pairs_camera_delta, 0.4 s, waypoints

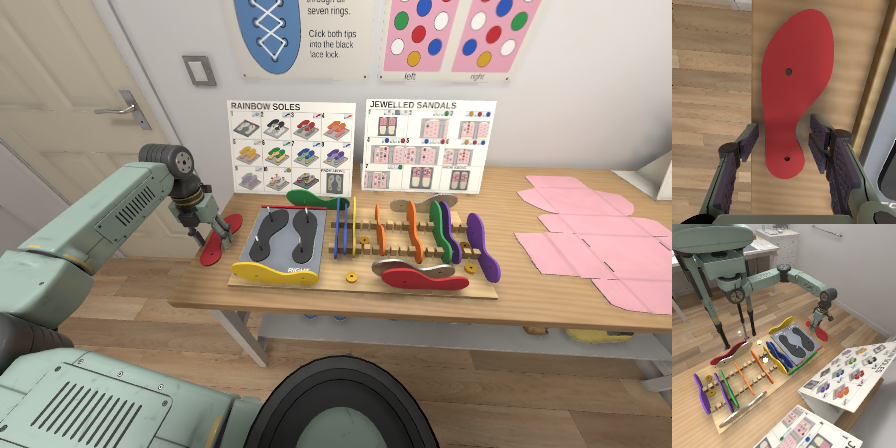R -343 46 631, 0 71 71, 100 -2 2, 64. Base. Head 3 45. Camera 496, 0 -71 -71

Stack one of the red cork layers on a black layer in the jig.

position x=+0 y=+1 z=+0 grip=-40 | base forward=+0 left=+0 turn_left=+0.0
